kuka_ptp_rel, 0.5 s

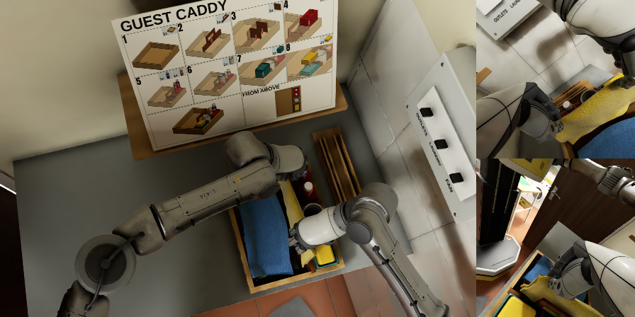R joints 51 54 -33 98 109 -92 -61, 596 -232 1025, -1 3 -100, -36 93 3, 0, tips 18 46 132, 26 62 135, 6 61 135, -11 57 132. L joints 94 12 -86 51 111 -44 -18, 759 -171 1025, 1 -2 -100, -36 93 -2, 3, tips 18 -44 133, 24 -61 135, 6 -65 136, -11 -56 131. Torso joints 775. Base. Camera 414 -76 2083, 34 3 -94, 11 -99 1

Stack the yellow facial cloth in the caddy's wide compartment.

R: PTP_REL {A1 -1.44, A2 -0.96, A3 -0.84, A4 0.65, A5 -1.68, A6 1.45, A7 -0.26}
L: PTP_REL {A1 -0.86, A2 0.95, A3 -2.47, A4 2.17, A5 0.64, A6 2.60, A7 0.29}
L: GRIP(0.0)
SET_torso({t1 -1.1})
